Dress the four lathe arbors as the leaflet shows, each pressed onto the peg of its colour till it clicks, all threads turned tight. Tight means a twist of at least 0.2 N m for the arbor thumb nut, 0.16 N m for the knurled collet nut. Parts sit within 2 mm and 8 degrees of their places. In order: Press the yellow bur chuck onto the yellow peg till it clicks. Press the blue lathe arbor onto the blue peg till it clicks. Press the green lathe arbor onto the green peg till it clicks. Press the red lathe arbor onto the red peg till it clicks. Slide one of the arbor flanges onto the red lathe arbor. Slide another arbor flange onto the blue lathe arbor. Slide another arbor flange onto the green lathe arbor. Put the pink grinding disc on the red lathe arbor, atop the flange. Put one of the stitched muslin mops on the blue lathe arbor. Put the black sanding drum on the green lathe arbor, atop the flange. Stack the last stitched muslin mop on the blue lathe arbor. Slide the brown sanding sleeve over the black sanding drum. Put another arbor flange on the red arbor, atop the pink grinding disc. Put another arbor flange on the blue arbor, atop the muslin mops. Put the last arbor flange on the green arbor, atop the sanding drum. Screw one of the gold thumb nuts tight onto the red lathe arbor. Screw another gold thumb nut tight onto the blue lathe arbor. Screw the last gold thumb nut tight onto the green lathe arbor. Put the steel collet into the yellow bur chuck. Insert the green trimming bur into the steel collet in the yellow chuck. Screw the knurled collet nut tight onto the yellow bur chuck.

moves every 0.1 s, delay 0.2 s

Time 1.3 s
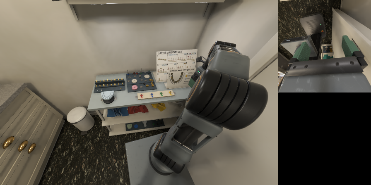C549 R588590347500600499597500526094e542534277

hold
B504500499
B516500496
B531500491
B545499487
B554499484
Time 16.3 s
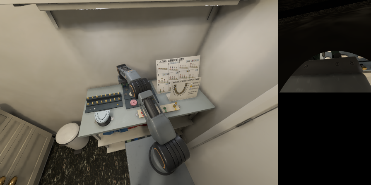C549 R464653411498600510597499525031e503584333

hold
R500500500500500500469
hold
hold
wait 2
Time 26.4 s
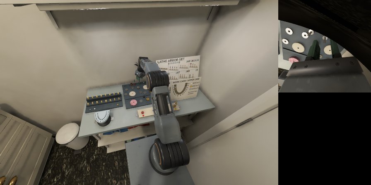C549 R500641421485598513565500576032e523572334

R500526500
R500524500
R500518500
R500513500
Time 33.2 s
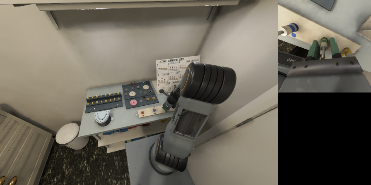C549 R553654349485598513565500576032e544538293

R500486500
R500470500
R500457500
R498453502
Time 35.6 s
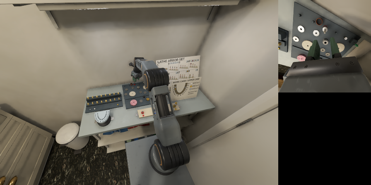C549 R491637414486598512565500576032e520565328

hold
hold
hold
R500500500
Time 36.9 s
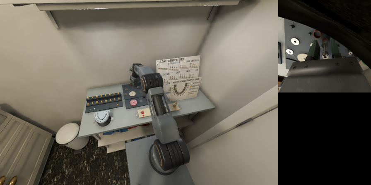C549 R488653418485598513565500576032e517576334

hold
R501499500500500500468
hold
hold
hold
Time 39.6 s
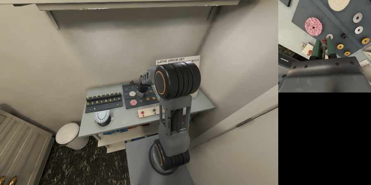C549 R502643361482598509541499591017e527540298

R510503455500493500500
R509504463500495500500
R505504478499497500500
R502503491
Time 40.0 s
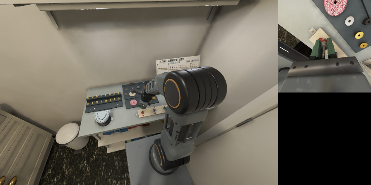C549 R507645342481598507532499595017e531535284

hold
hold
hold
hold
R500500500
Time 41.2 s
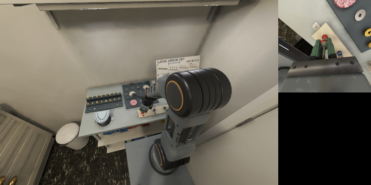C549 R508648338481598506530500595017e532534282

hold
hold
hold
R500505500
R500510500
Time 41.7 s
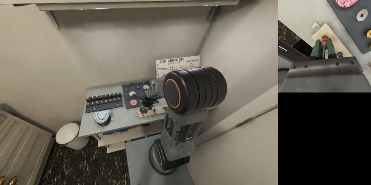C549 R508649338481598506530500595017e531535284

R501512500
R501511500
R501513500
R501517499500500499500
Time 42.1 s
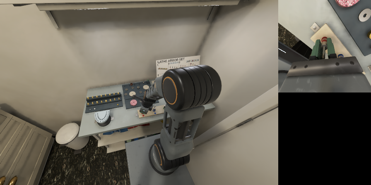C549 R508652338481598506530500595017e531535287

R501515499
hold
hold
R500503500
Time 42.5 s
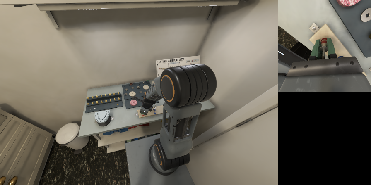C549 R508655338480598506530500595017e530536289

R500498500
R500497500
hold
hold
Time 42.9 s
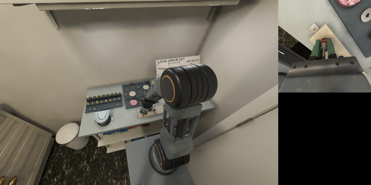C549 R508654338481598506530500595017e530536288

R500497500500500499515
hold
hold
hold
hold
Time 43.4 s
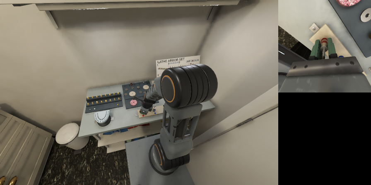C549 R508654338481598506530500595020e530536288

hold
hold
hold
R501487500
R500473500
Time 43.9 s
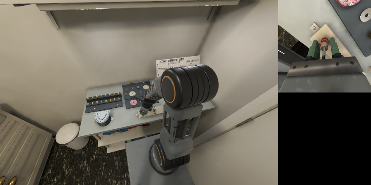C549 R508654338481598506530500595032e530536288

R500460500
R500456501
R499462509499504498500
R498475519498509497500
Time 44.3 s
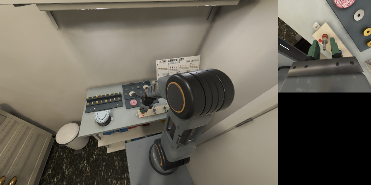C549 R508646338482598506530500595032e533534278

R497496528497513496500
R497513531497515495500
R496521533497516494500
R496521533497516494500
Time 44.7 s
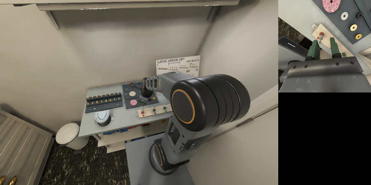C549 R508633345486599506541500591032e533533277

R497521532496516495500
R497522531496516496500
R497525525497513496500
R498526518498509497500
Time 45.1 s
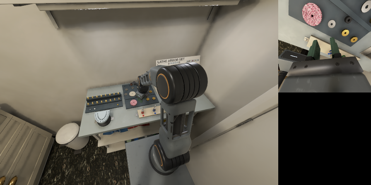C549 R506641359496600503561500579032e527538295

R499518509
R500509503
hold
hold
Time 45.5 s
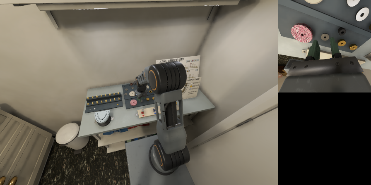C549 R505651367501600499572500569032e523545307

hold
R500509500500501500500
R500517500
R500518500500500500500
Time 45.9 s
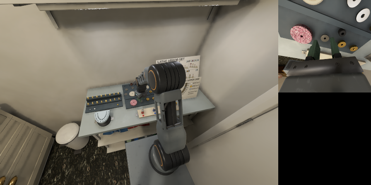C549 R505652367500600500572500570032e523545307

R500514500
R500508500
hold
hold
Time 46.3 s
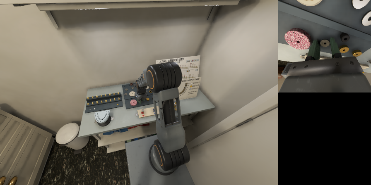C549 R505658367500600500572500569032e522548311

R500499500500500500468
hold
hold
hold
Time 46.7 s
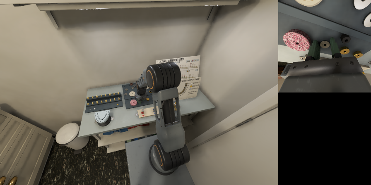C549 R505659367500600500572500569032e522548312

hold
hold
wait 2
R500488499
R500474498
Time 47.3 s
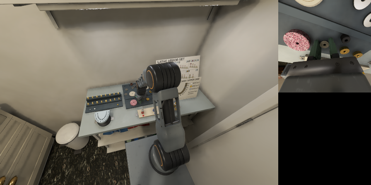C549 R505659367500600500572500569025e522548312

R501462492500501500500
R502458484500502500500
R503461474500503500500
R503468466500503500500
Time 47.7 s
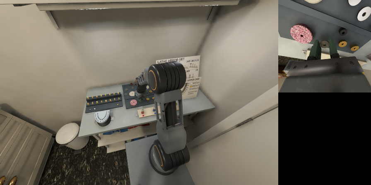C549 R505650365500600500573500569025e524544305

R503477459499504500500
R504485456499504500500
R504495460499504500500
R503503467499503500500
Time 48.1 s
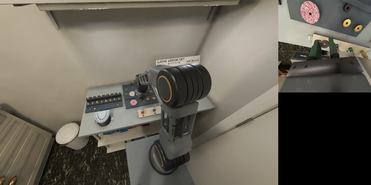C549 R506636352500600501576499565025e529536287

R501506481499502500500
R501505493
hold
R500501500
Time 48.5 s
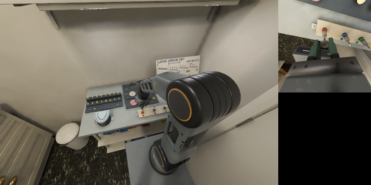C549 R508635338500600500579500562025e532533277

hold
hold
R500504500
R501507500
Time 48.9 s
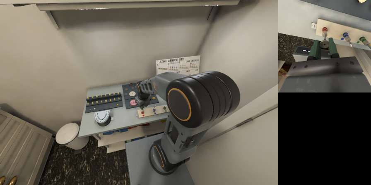C549 R508636338500600500579500562025e532533277

R501509500
R500507500
R500504500
hold
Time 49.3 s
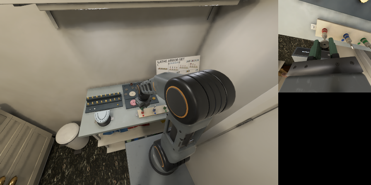C549 R508639338500600500579500562025e531534278

hold
hold
R500506500
R500512500
R500515501
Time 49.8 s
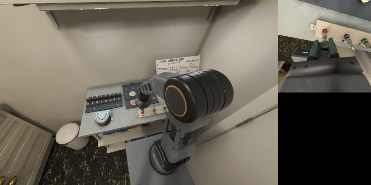C549 R508640338500600500579500562025e531534279

R500515500
R500512500
R500509500500500500510
R500504500500500500509
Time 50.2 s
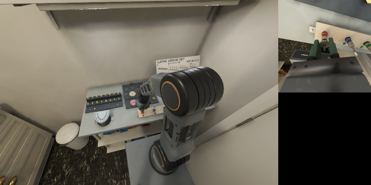C549 R508645338500600500579500562025e529535284

hold
R500501500
hold
hold
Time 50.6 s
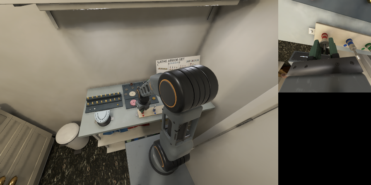C549 R508647338500600500579500562025e529535285

hold
hold
R500485500
R499472502
R490475513501503500500
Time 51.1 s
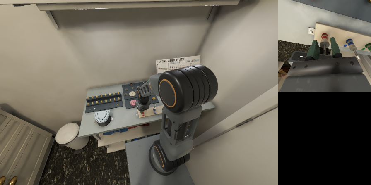C549 R508647338500600499579500562034e528535285

R480487528500505500500
R474499539499507500500
R474506544500508500500
R477510547501508500500
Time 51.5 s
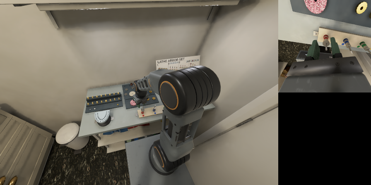C549 R502639346500600500582500558034e529535284

R481511549501508500500
R485510551500508500500
R488510552500508500500
R489510552501508500500
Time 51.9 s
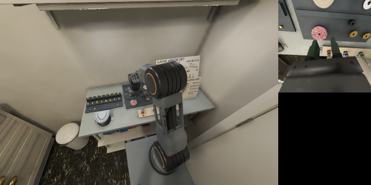C549 R494642363501600500587499549034e521542301

R490511552501509501500
R491511552501509501500
R492511551501508500500
R493511547501507500500
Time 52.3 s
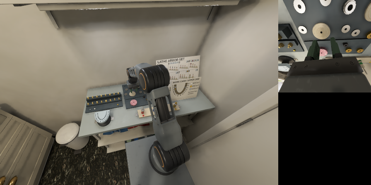C549 R488646388501600500593500536034e516555317

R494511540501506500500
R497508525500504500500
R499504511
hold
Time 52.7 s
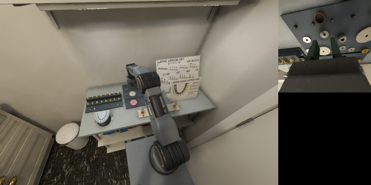C549 R484651406501600500596499527034e512572330

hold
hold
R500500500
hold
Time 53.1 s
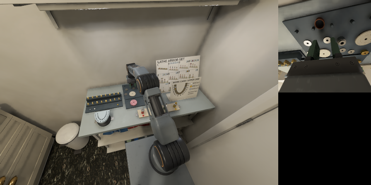C549 R484651407501600500597499526034e512575332

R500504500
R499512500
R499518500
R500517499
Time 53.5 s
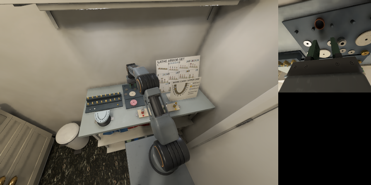C549 R484652407501600500597499526034e512575332

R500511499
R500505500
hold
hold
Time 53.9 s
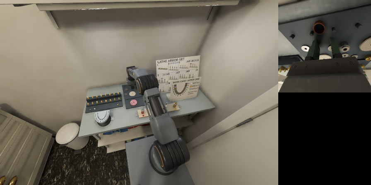C549 R484658407501600500597499526034e511578334

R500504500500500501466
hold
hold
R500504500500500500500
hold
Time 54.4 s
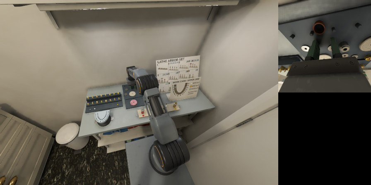C549 R484658407501600500597499526034e511578334

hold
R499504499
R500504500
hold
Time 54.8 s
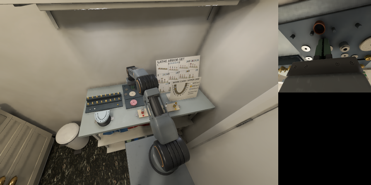C549 R484658407501600500597499526000e511578334

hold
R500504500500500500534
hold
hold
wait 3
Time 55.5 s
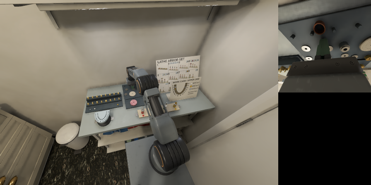C549 R484658407501600500597499526000e511578334

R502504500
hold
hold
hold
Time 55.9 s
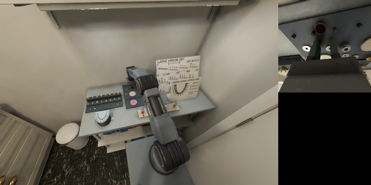C549 R484658407501600500597499526033e511578334

R502501500
R502495500
R502489500
R500484500
R500486500
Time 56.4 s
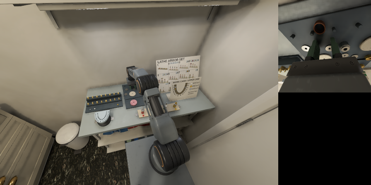C549 R484657407501600500597499526034e511577333

R499491500
R499495500
hold
hold
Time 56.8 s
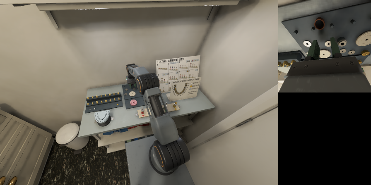C549 R484652407501600500597499526034e512575332

hold
R501500499500504500500
R503499497500509500500
R504499495500513500500
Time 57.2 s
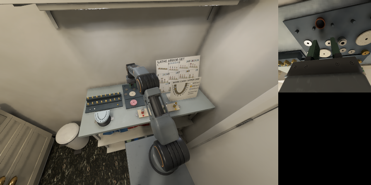C549 R484651407501600500597499526034e512575332

R503499493500517500500
R503499492500518500500
R503498492500518500500
R504498492500518500500
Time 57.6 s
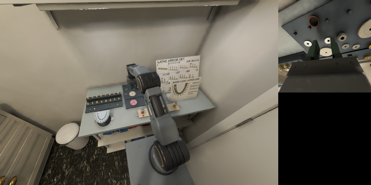C549 R485651405501600500600499504034e512572331

R504499493500518500500
R503501493500517500500
R502502494500515500500
R501502497500509500500
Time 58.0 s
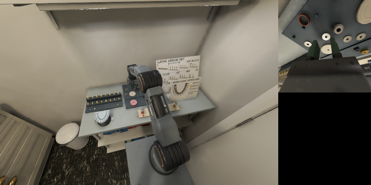C549 R487651401501600500598499478034e513568329

R501502499
R501501500500501500500
hold
R500500500
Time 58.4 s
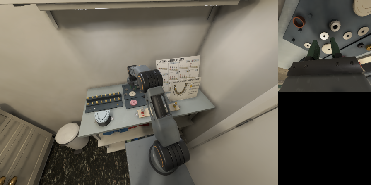C549 R487651400501600500594499467034e514567328

hold
R500502500
R500509500
R499516500
R499518500
